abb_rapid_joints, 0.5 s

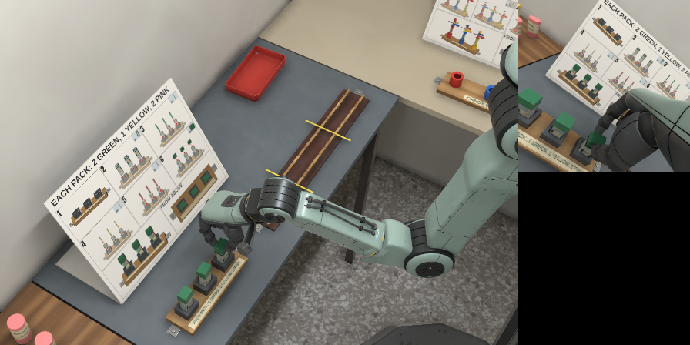R joints -23 8 115 -20 -90 26, 573 154 97, 1 -2 -100, 99 -15 1, 5, tips 22 39 148, 31 72 150, 8 54 76, -13 51 67. Torso joints 675. Base. Camera 132 928 1449, 26 -57 -78, -90 -43 1
MoveAbsJ [-23.3,7.6,115.4,-19.6,-89.9,26.0], vmax, fine, tool0;
g_MoveTo 5.0;
Set_thumb [22.2,38.9,148.4];
Set_index [30.8,71.8,150.4];
Set_middle [8.4,54.3,75.8];
Set_ring [-13.5,51.4,67.1];
Set_torso [675.4];
Set_base [0.0,0.0,0.0];

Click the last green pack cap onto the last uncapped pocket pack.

MoveAbsJ [-23.6,8.3,116.5,-20.9,-92.0,28.0], vmax, fine, tool0;
g_MoveTo 0.0;
Set_thumb [21.5,56.2,143.2];
Set_index [24.0,54.9,144.3];
Set_middle [8.3,53.7,76.5];
Set_ring [-13.4,50.5,67.6];
